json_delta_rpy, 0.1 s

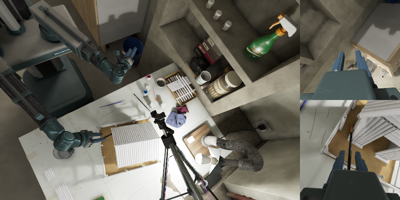R 702 120 85, 18 58 -79, 97 5 25, 24. L 354 507 202, -57 76 -30, -45 -60 -67, 26. Camera 810 118 1075, -15 34 -93, 52 83 22

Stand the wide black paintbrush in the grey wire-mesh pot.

{"right": {"position": {"x": 1.7, "y": 3.8, "z": -4.2}, "rotation": {"roll": -1.8, "pitch": -0.1, "yaw": -0.5}}}
